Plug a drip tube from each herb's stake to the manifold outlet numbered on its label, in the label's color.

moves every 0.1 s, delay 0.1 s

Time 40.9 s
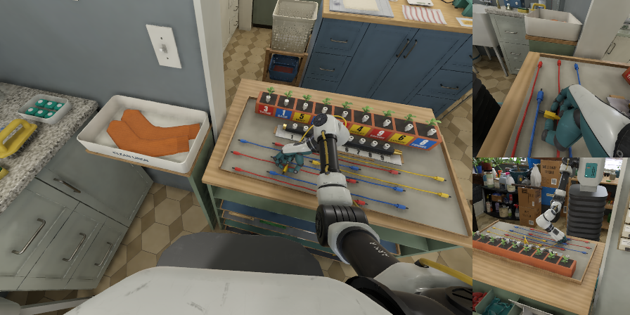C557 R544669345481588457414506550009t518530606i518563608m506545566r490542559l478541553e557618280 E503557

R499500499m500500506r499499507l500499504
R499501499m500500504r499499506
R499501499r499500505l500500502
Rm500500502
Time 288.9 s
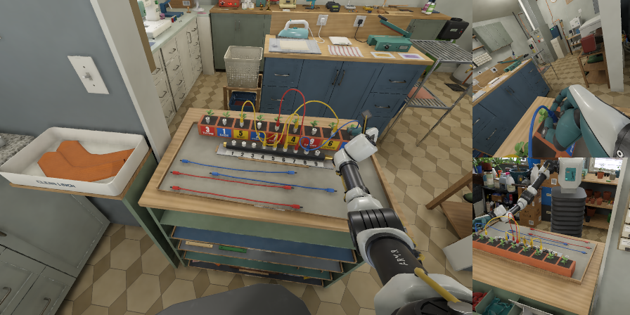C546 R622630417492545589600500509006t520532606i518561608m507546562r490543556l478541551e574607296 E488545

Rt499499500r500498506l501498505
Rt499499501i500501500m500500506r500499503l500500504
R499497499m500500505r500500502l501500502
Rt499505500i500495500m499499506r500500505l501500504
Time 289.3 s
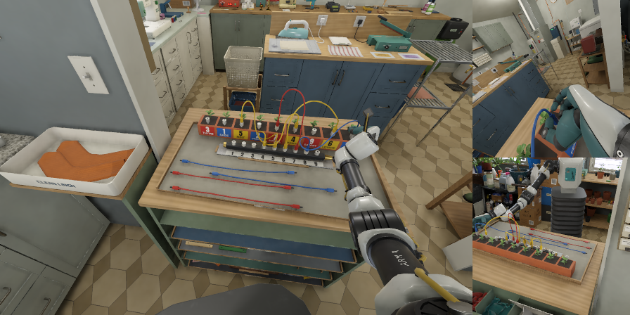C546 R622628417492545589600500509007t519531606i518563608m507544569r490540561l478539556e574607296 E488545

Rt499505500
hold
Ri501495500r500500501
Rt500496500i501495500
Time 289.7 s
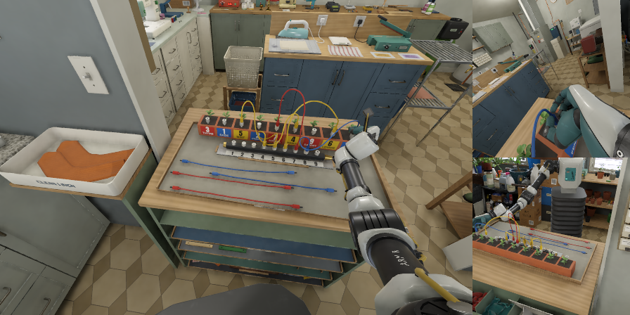C546 R622628417492545589600500509000t518535606i518559608m506543574r490540566l479539560e574607296 E488545

Rt500496500i501495500
Rt500499500i500499500
Rt501507497i501495497m500500498r500500498l500500498
Rt502513494i502490493m501500497r500500497
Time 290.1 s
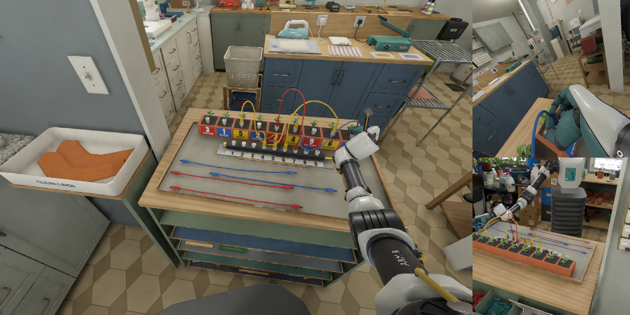C546 R622628417492545589600500509001t517533606i519554608m506543574r490540566l479539560e574607296 E488545

Rt501512494r500500497l501500497
R499498498i502490494m500500497r500500497
R498502498m500500497r500500497l501501497
R498506498t501510495i502491495m500500497r500500497
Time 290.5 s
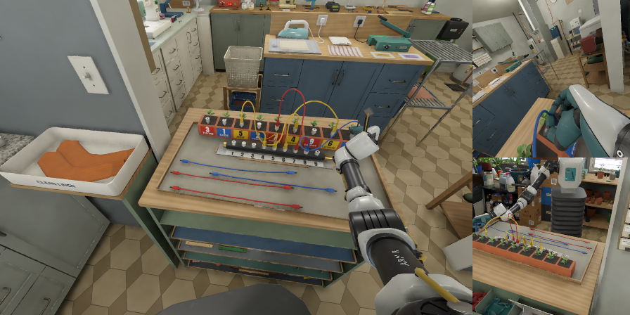C546 R622628417492545589600500509000t518535606i519554608m507543571r490540563l479539557e574607296 E488545

R499510498t501508496i502493496m500500497r500500497l500500498
R500513498t501509496i502491495m500500497r500501497l500500498
R501516498t500511495i501490494m500500497l500500498
R501517498t499512494i499489493m500500497r500501498l500501498
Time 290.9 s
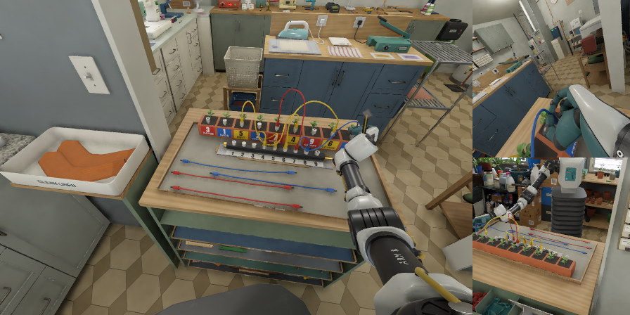C546 R623629418492544590600499509000t520536605i522553607m507544567r490540559l479540554e574606298 E488545

R501517497t498513493i498488492m500500497r500501498l500501498
R499515497t500515492i502486491m500501498
R499510497r500501499l500501499
R499506497m500501499r499501499
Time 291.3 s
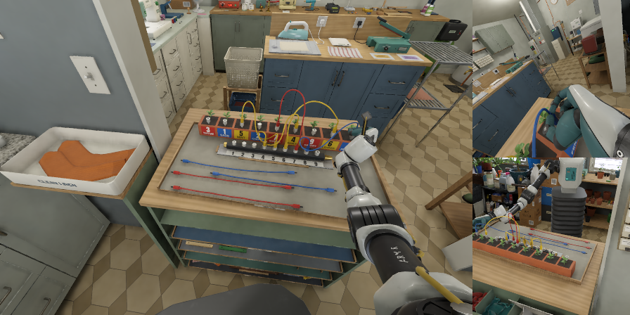C546 R623630419492543590600499509000t520537605i520554607m507544564r490542557l478541552e574605300 E488545

R498503497
R498501497
R498500497
hold
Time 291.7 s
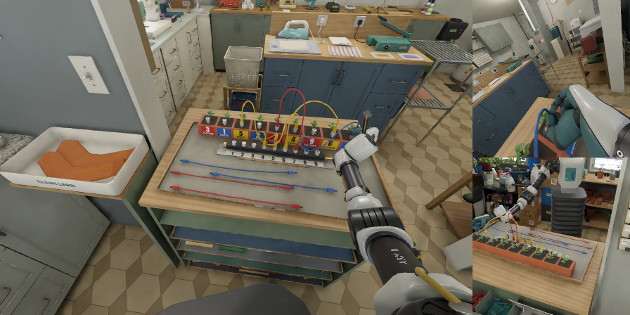C546 R623630417492544589600500509000t519537605i519554607m507545563r490542556l478542551e574606297 E488545

hold
R499499497t501514492r500501500
R499497497t500509495i501491494m500500502r500500502l500499501
R499497497t500500499i500503498m500499506r500499503l501497503
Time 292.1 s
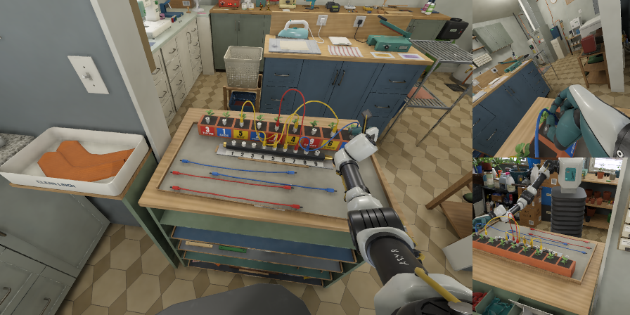C546 R622630417492545589600500509000t519537605i519554608m507545563r490542556l478542551e574607297 E488545

R499496497t498493501i497510500m500497509r500498508l501498507
R500495492t498491502i494512501m500499508r500499505l501499506
R500494485t499491502i497509501m500500506
R499494478t500497500i499504500r500500502l500500502
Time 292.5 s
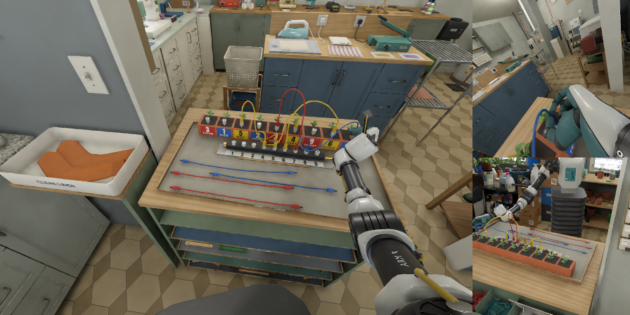C546 R622629416492545589600500509003t518533606i519560607m507542570r490541562l479539556e575608295 E488545

R498493472
R496493463500500499500i500499500r500500502
R492493457499499498500i500499500
R488493454494495494500r500499501
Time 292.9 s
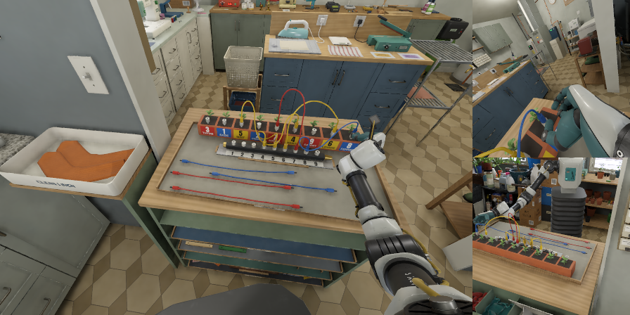C546 R622627406492545589600500509011t517528606i518566608m507543574r490541565l478539559e583613281 E488545

R484494455489491490500
R480497458486488488500
R476500461483487486500
R474502464482487485500
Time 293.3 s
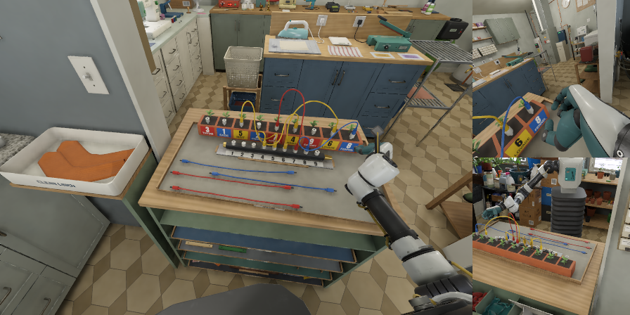C546 R615626385490558581597489520011t517529606i518565608m507543574r490540566l478539559e599609261 E488545

R473503466483487484500
R472503468483487485500
R472503468482487485500
R471504468483487485500
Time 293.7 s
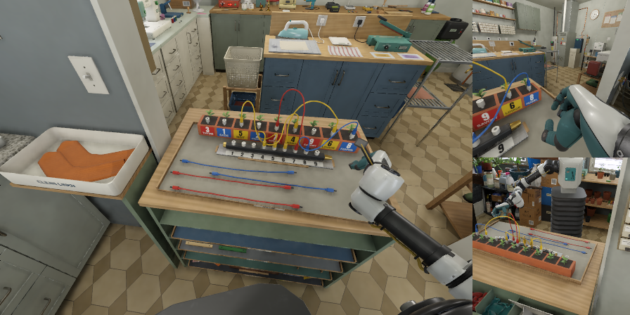C546 R604629368492579561587476543011t517529606i518565608m507543574r490540566l478539559e610597251 E488545

R471504468484488486500
R474504471487490489500
R478503476491493492500
R487501487495496496500
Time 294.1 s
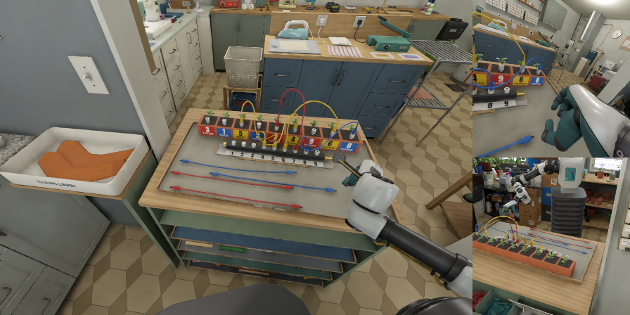C546 R594631355499590543574472561011t517529606i518565608m507543574r490540566l478539559e615590248 E488545

hold
hold
hold
hold
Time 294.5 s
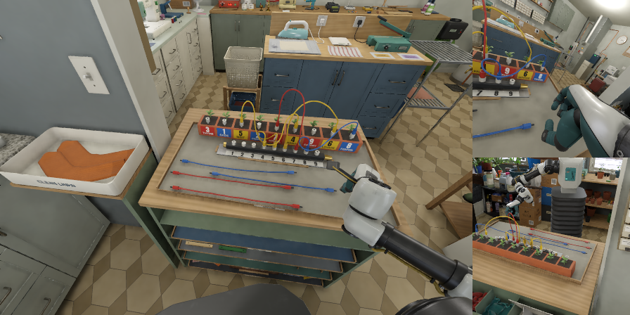C546 R590632350502593537569472567011t517529606i518565608m507543574r490540566l478539559e614591246 E488545

hold
B501503500
B505513500
B510526500
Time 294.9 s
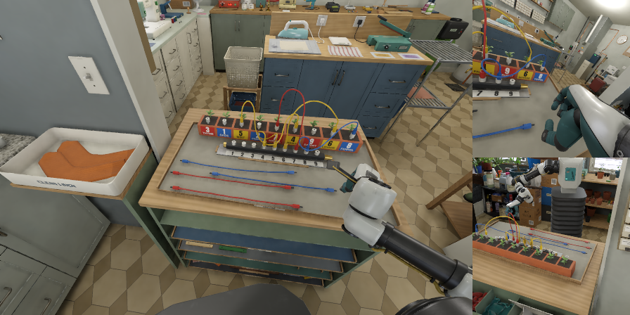C546 R589632350501593537569472567011t517529606i518565608m507543574r490540566l478539559e614591247 E488545

B515538500
B519548500
B521553500
R496501503 B521554500
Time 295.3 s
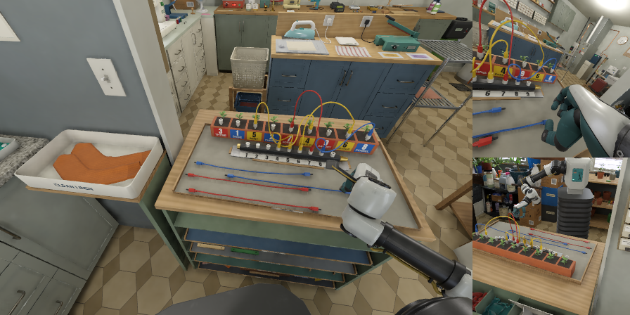C546 R589631350502593537569472567011t517529606i518565608m507543574r490540566l478539559e612592247 E488545

B520551500
B517544500
B513535500
B509523500
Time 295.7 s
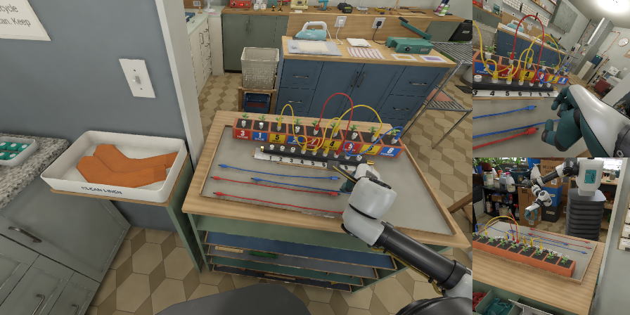C546 R591632350502593537569472567011t517529606i518565608m507543574r490540566l478539559e618592246 E488545

R502499498 B504510500
hold
hold
hold
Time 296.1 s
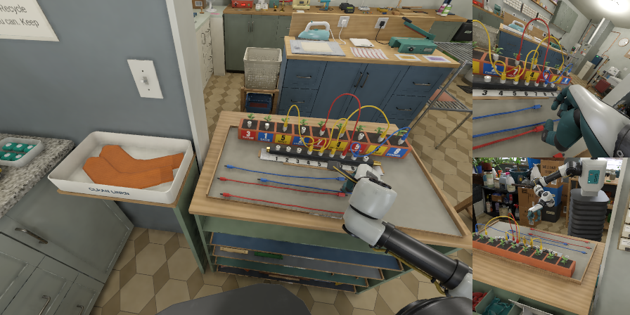C546 R591632350502593537569472566011t517529606i518565608m507543574r490540566l478539559e615591246 E488545

hold
hold
hold
hold
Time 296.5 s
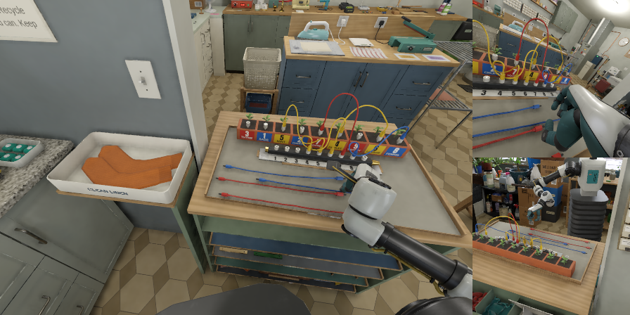C546 R590632350502593537569472567011t517529606i518565608m507543574r490540566l478539559e614591246 E488545

hold
hold
R500504504494496494500
R501510507488491489500
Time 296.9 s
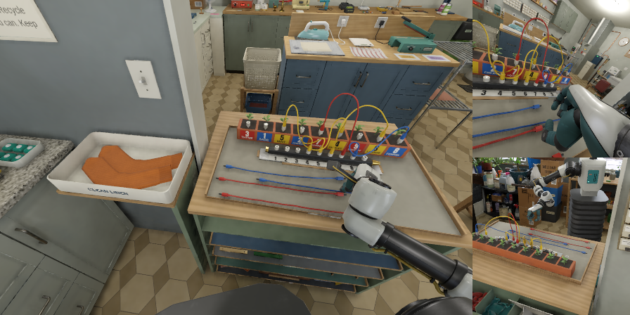C546 R590632350503593536568472567011t517529606i518565608m507543574r490540566l478539559e614591246 E488545

R500512508485488487500
R501511507484487485500
R500511507483487485500
R500510506483487485500
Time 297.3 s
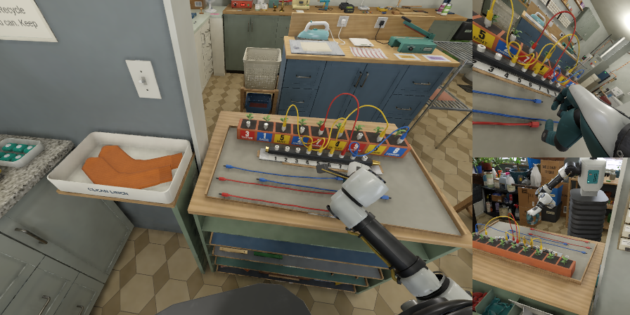C546 R592638352517597516550478584011t517529606i518565608m507543574r490540566l478539559e601610249 E488545

R500510506483487484500
R500511505483487484500
R500512504483487485500
R500513503484487485500
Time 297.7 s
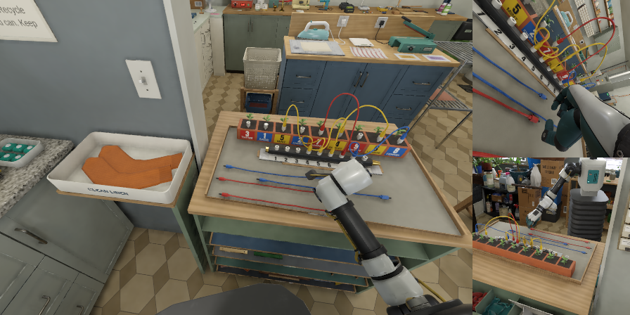C546 R593643354538592496529492595011t517529606i518565608m507543574r490540566l478539559e586621256 E488545

R500515501487490488500
R499518500492494492500
R499513500496497496500
hold
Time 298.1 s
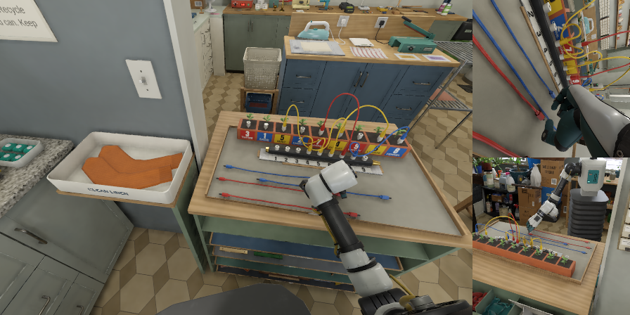C546 R594649354552585487517505598011t517529606i518565608m507543574r490540566l478539559e576626260 E488545

hold
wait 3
R499499501
hold
hold
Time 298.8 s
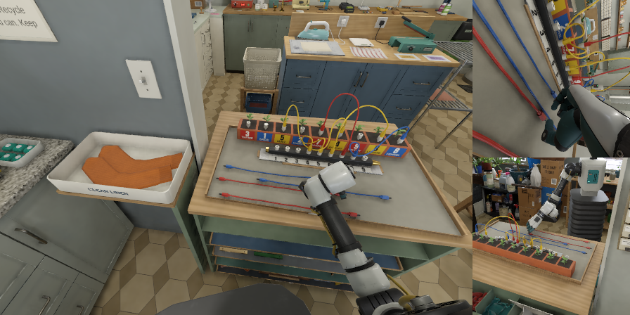C546 R594651355553584487516506599011t517529606i518565608m507543574r490540566l478539559e574627261 E488545

hold
R501504497501498500500
R503510495501496500500
R503511495
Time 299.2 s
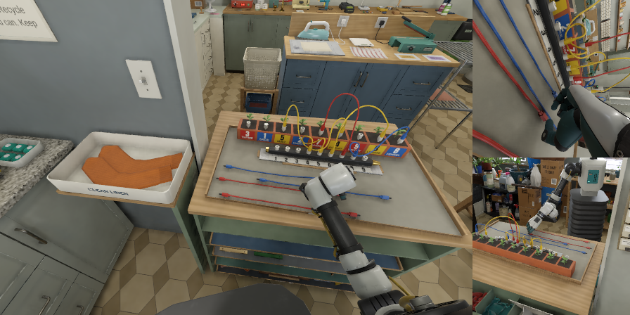C546 R594652354553584488515505599011t517529606i518565608m507543574r490540566l478539559e575627259 E488545

R501510497500498500500
R499508499
R499505500
R499502500
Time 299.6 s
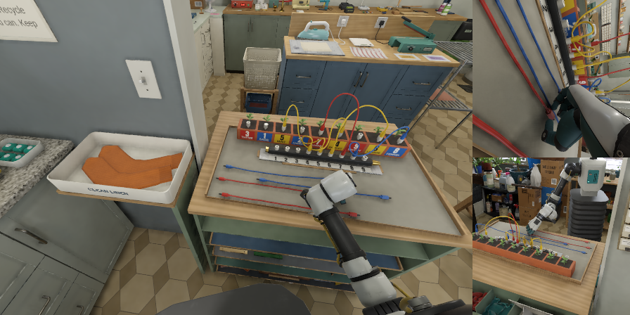C546 R595657353553584490511505599011t517529606i518565608m507543574r490540566l478539559e576627256 E488545

hold
hold
Rt500505500i500496501
hold
Ri500495500
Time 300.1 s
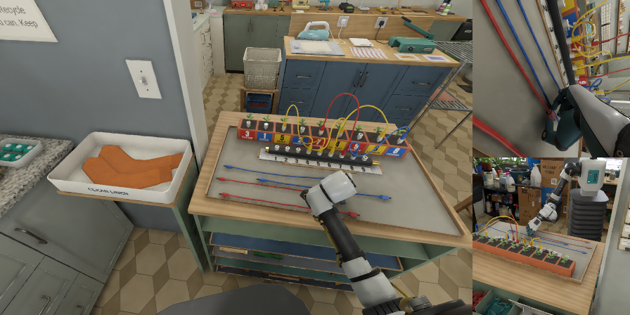C546 R595657354553584490511504599008t517531606i518564608m507543574r490540566l478539559e576627256 E488545

Rt500502500i501494500
Ri500499499
Rt500498500i500498499
Rt500500499i501496498m500500499
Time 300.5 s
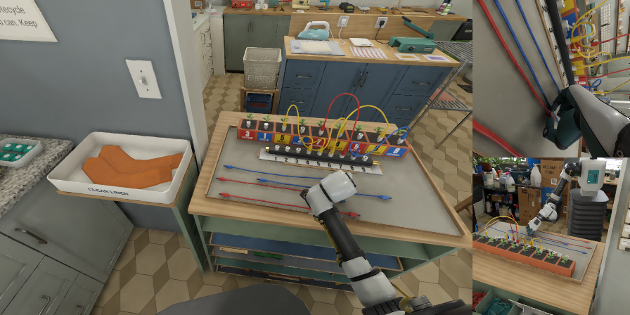C546 R595657354554584490511504599004t517534606i518562609m507543574r490540566l478539559e576627256 E488545

Rt500503500i500499500m500501500
hold
Rt500503501
Rt500502500
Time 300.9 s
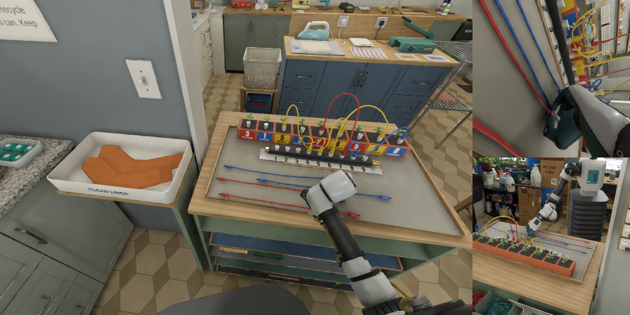C546 R595657354554584490511504599003t517536606i518563608m507544574r490540566l478539559e576627256 E488545

Ri500499500
hold
Rt500497499i500498499
Rt500500499i501495498m500500498r500500499l501500499
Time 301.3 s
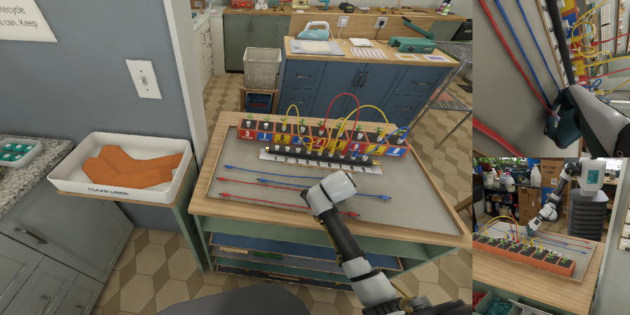C546 R595657354553584490511504599001t518537606i518563608m507544574r490540566l478539559e576627256 E488545

Rt500501501i501495500m499500500r500500501l501500500
Rt500502501i500499500r500500501
Rt500502501r500500501l500500501
Rt500498499i500498499
